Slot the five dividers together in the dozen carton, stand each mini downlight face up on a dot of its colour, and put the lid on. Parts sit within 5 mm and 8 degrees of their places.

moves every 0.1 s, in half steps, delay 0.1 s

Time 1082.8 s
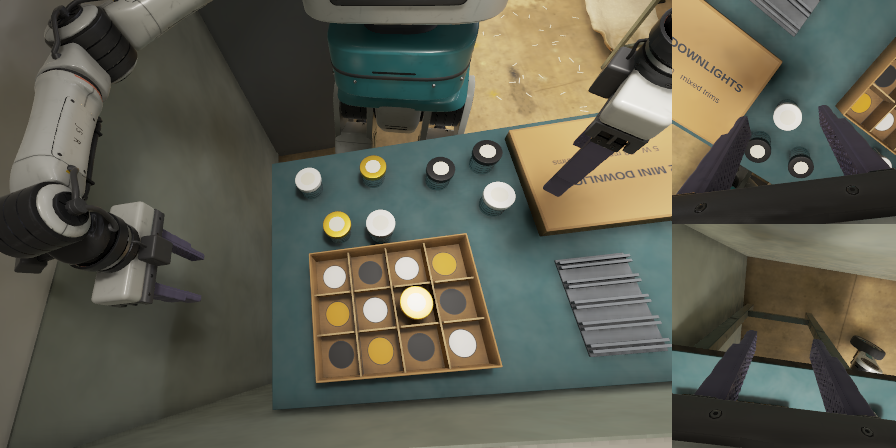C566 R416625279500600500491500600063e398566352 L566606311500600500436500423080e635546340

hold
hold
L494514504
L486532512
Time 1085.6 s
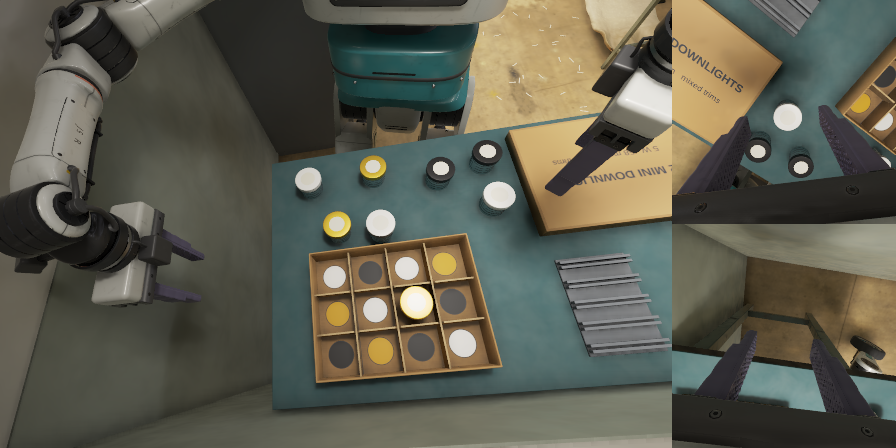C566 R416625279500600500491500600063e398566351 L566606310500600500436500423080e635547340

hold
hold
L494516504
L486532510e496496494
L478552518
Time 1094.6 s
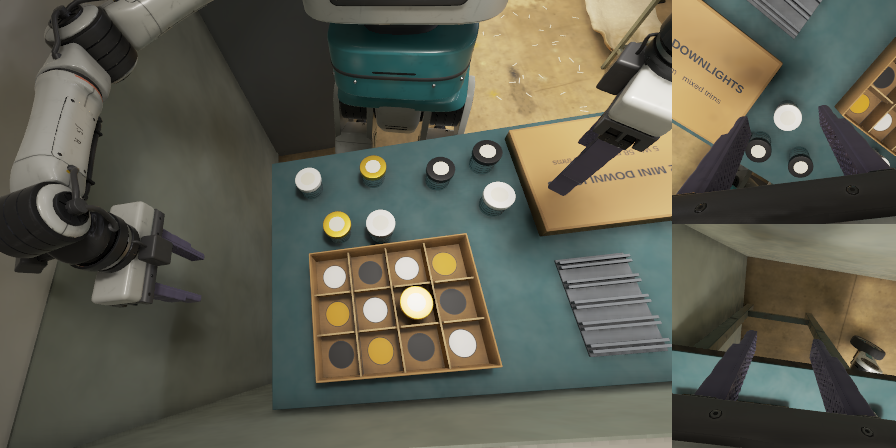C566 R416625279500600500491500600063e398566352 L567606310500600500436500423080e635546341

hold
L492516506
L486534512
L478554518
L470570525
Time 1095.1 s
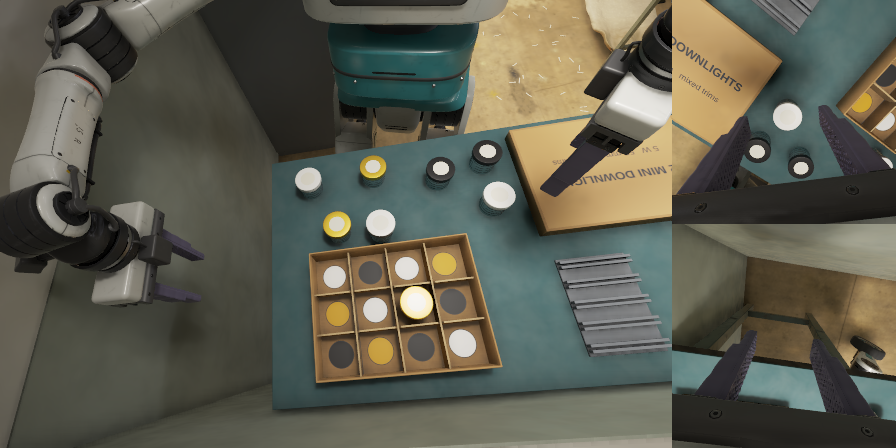C566 R416625279500600500491500600063e398566352 L565609311500600500436500423080e635546340

L466584527e477502470
L466592529e473504464
L470586525e473510462
L478574518e473514466
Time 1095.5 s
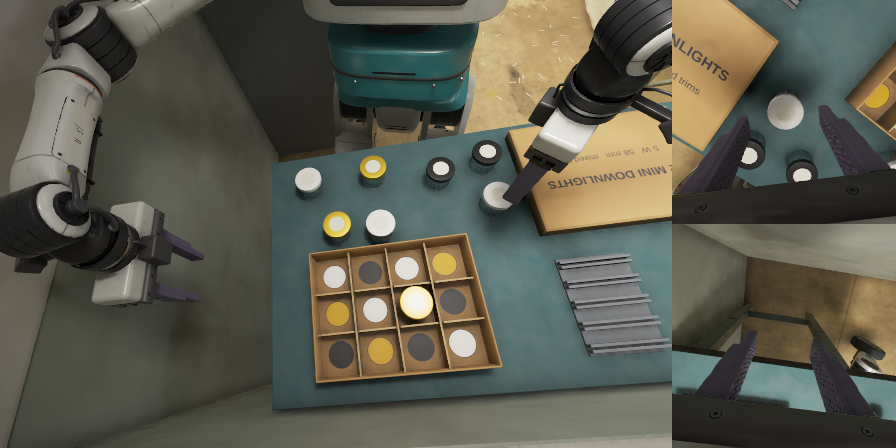C566 R416625279500600500491500600063e398566351 L558627317501600500436500423080e630547333

L488556510
L494538504
L498518502
L500506500500500500500
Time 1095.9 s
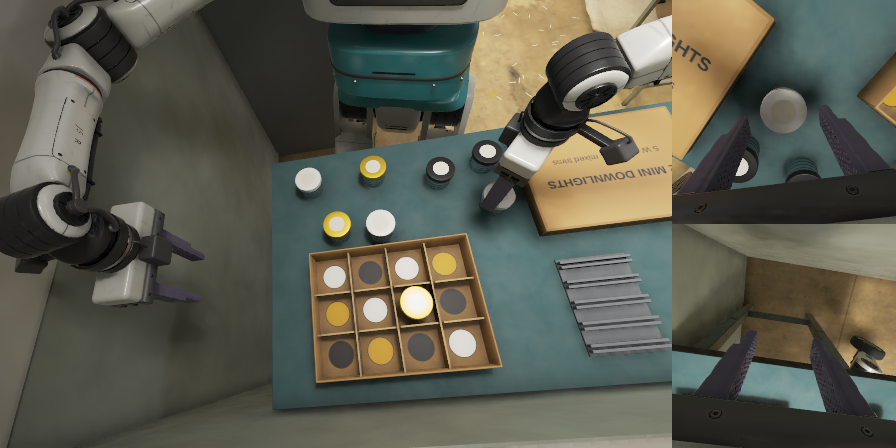C566 R416625279500600500491500600063e398566351 L555640320500600500436500423080e626550327

hold
hold
L506484496
L510466490
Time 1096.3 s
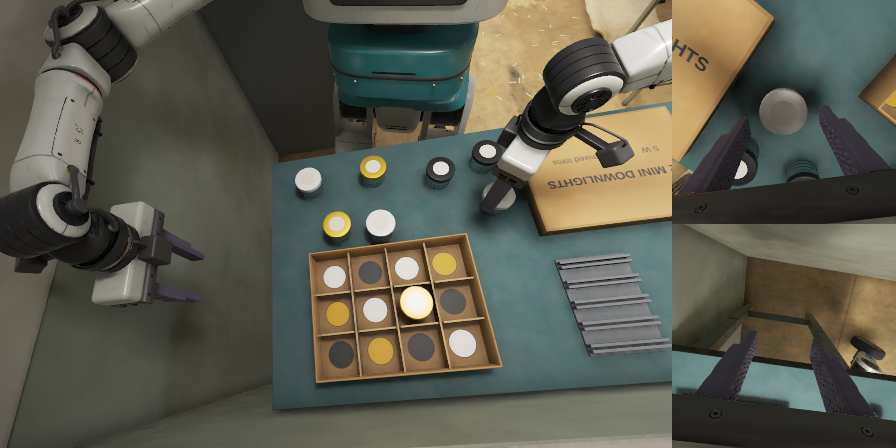C566 R416625279500600500491500600063e398566352 L555641320500600500436500423080e626550327

L516446484
L524430482
L530414475
L532406473e521484536
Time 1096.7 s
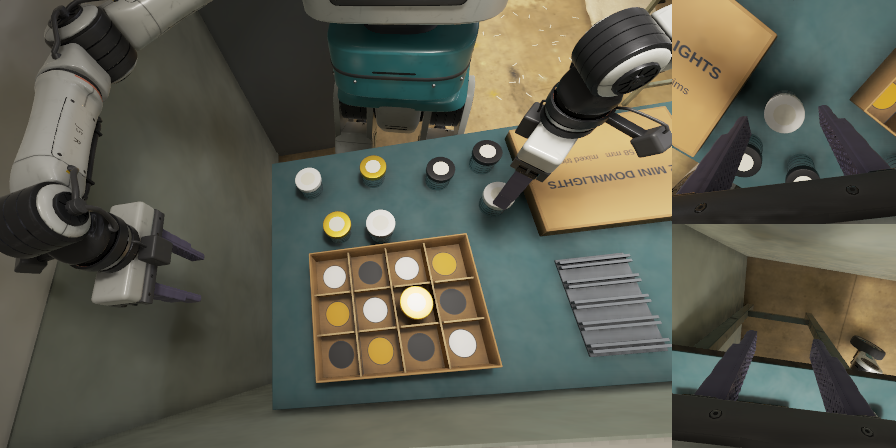C566 R416625279500600500491500600063e398566352 L558630317500600500436500423080e631549333

L530412475e515482530
L526424480
L518444484
L512464490
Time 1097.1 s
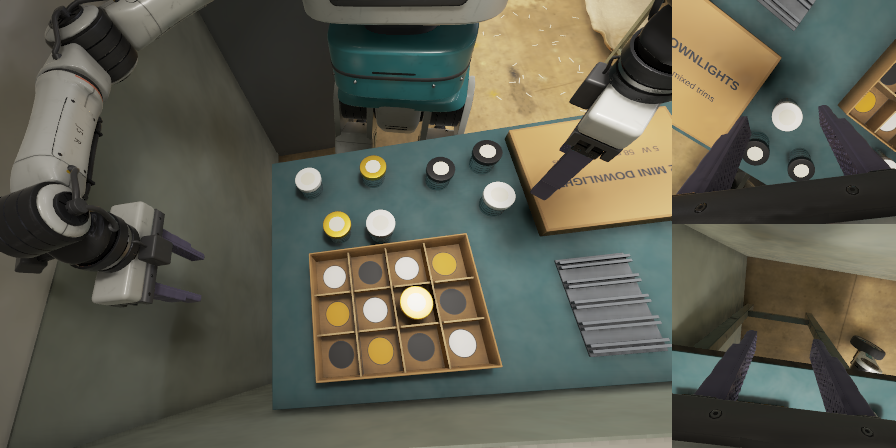C566 R416625279500600500491500600063e398566352 L565611312500600500436500423080e635546340

L506482494
hold
hold
hold
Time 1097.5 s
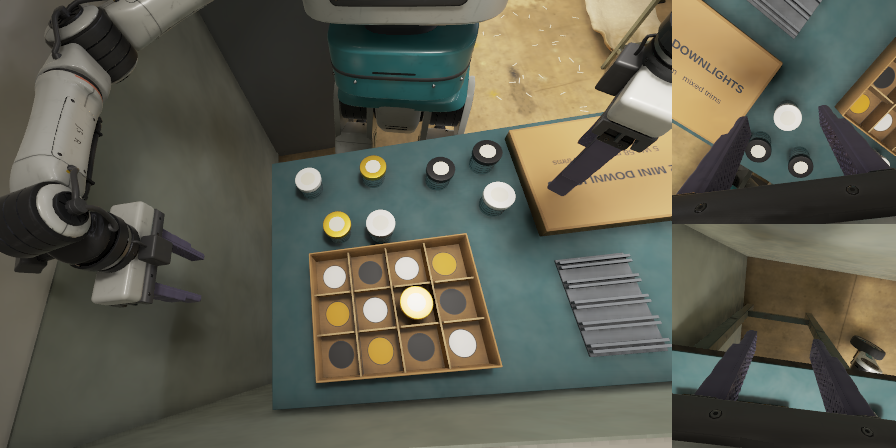C566 R416625279500600500491500600063e398566351 L566606310500600500436500423080e635546340

hold
L494516506
L486534512
L478554518
L470570525e488502480
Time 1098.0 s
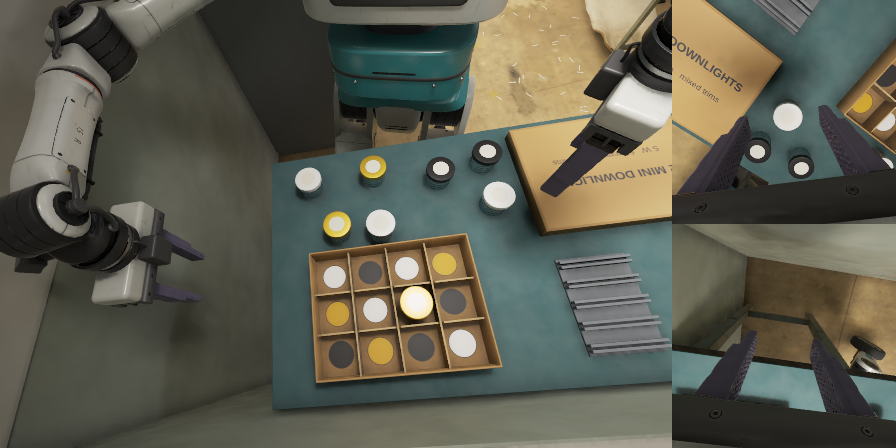C566 R416625279500600500491500600063e398566351 L565609311500600500436500423080e634546339

L466584529e482502472
L466590529e475506464
L470586525
L478574518
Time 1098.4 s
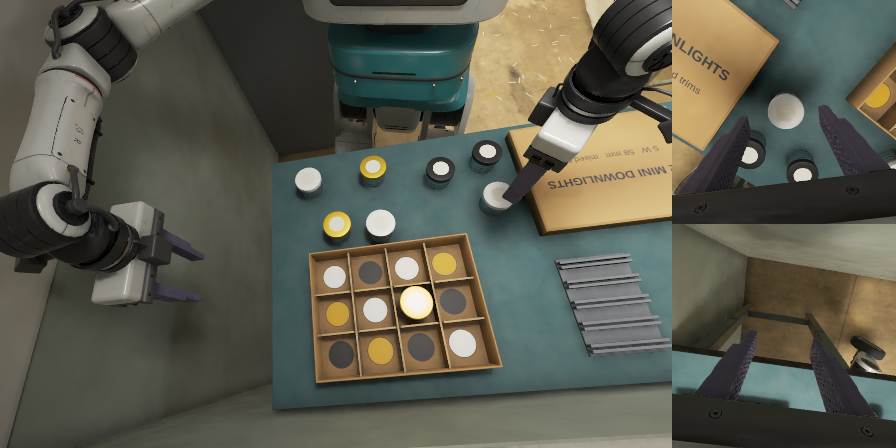C566 R416625279500600500491500600063e398566351 L558627317501600500436501423080e630547333

L488556510
L494538504
L498520500
hold
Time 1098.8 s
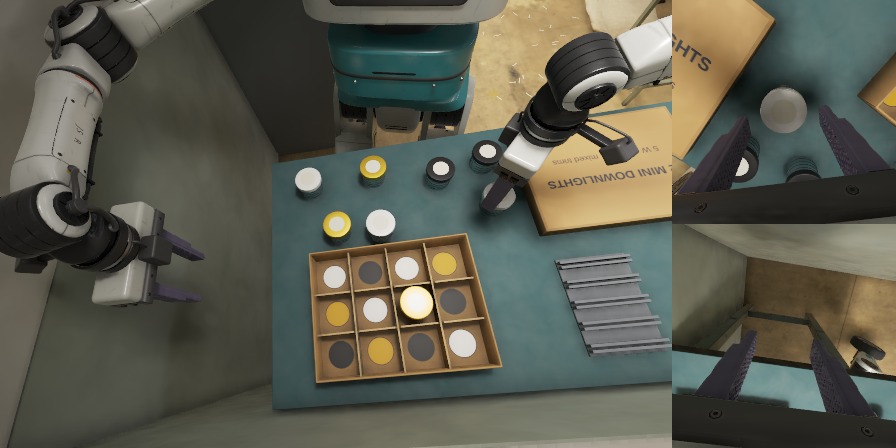C566 R416625279500600500491500600063e398566351 L555640320501600500436501423080e626550327

hold
hold
L506484496
L512466492
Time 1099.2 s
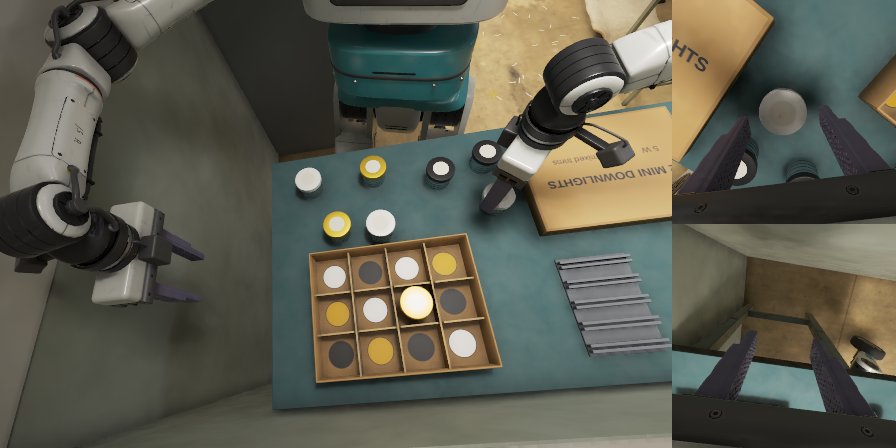C566 R416625279500600500491500600063e398566352 L555640320500600500436500423080e626550327

L518446486
L524430482
L528414476
L532406473
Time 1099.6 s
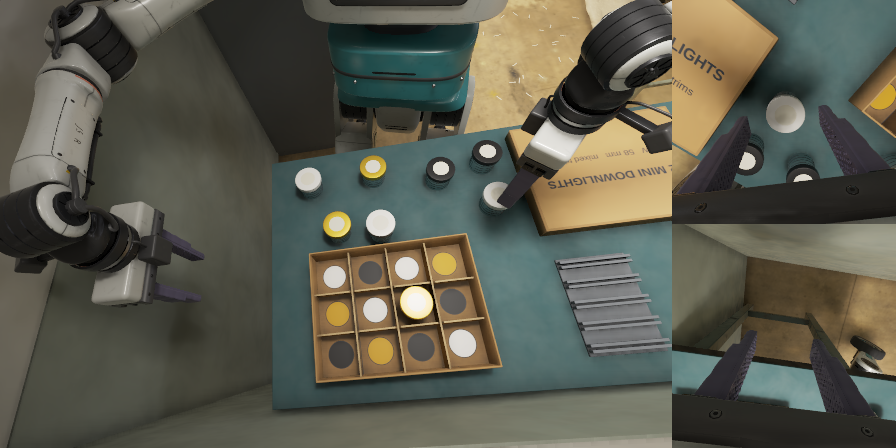C566 R416625279500600500491500600063e398566352 L559627316500600500436500423080e631549333

L530412475
L524426480
L518446484
L512464488
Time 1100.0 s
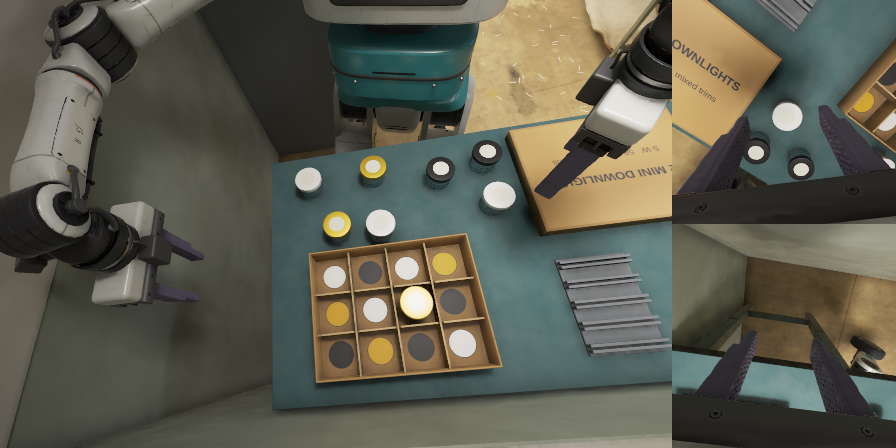C566 R416625279500600500491500600063e398566352 L565609311500600500436500423080e635548339

L508482494
L502494498
hold
hold
